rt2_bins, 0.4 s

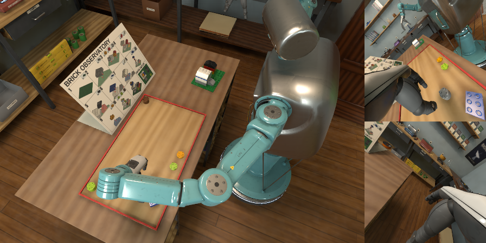R 419 -420 204, 0 0 -100, 98 -20 0, 96, tips 15 -12 123, 21 106 124, 4 106 125. L 476 531 92, 0 0 -100, -11 99 0, 25, tips 15 -19 124, 15 -75 125, 6 -43 74. Base. Camera 229 743 888, 21 -51 -83, -92 -40 1

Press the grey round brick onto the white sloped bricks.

0 128 128 128 128 128 128 0 128 128 128 128 128 128 128 128 128 115 124 104 129 128 128 188 128 128 128 128 128 128 128 128 128 128 128 128
